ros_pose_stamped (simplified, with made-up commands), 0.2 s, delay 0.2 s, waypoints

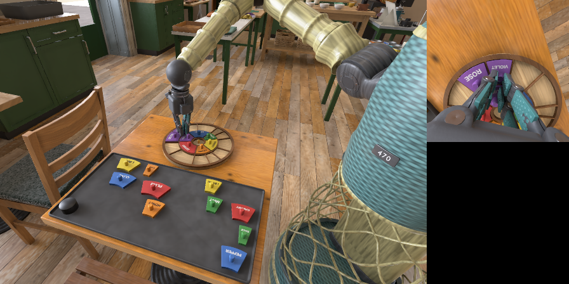R 577 -508 792, 0 0 -100, -99 -13 0, 12. Base. Camera 742 229 1299, -30 -74 -61, -93 36 3
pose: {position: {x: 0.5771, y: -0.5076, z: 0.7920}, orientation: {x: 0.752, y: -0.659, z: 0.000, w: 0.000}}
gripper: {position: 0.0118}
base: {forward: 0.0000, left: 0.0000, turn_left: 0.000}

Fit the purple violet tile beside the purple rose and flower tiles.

pose: {position: {x: 0.5770, y: -0.5080, z: 0.7923}, orientation: {x: 0.752, y: -0.659, z: 0.000, w: -0.001}}
gripper: {position: 0.0220}
base: {forward: 0.0000, left: 0.0001, turn_left: 0.000}
